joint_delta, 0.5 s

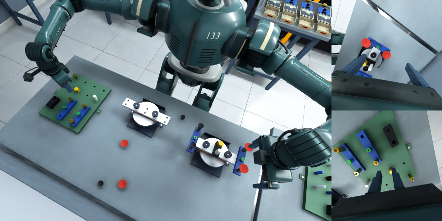R joints 73 81 -75 102 -93 89 36, 401 -447 93, -2 -1 -100, -26 -97 1, 27. L joints 93 70 -76 108 -83 107 -31, 408 346 216, -1 1 -100, 94 33 -1, 110. Torso joints 401. Base. Camera 629 108 757, -44 -15 -89, -43 90 6

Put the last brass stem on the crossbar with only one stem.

R444677474576526406399500
